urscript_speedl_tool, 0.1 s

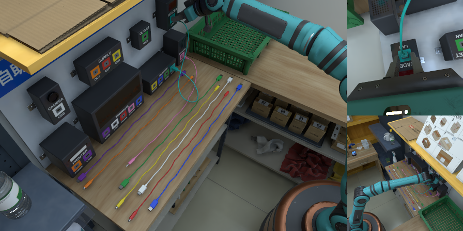R 18 632 1043, -67 59 45, -56 0 -83, 30. Camera 906, 0 78 63, 100 0 0

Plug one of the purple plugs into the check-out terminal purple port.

speedl(in_tool([-0.008, 0.010, -0.075, 0.00, 0.00, 0.00]), a=5)
rq_move(186)
